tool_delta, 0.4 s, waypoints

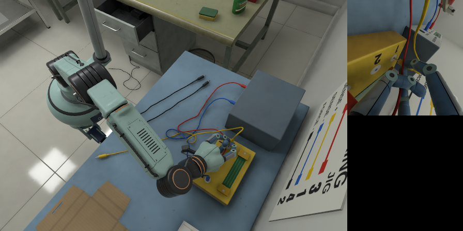R 140 670 264, 70 43 58, 33 -90 28, 16, tips 0 28 101, 9 1 145, -10 1 146. Base. Camera 744, -6 87 49, 100 6 0

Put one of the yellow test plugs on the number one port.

R501496497502500500485i488499494m512498495 B500500500
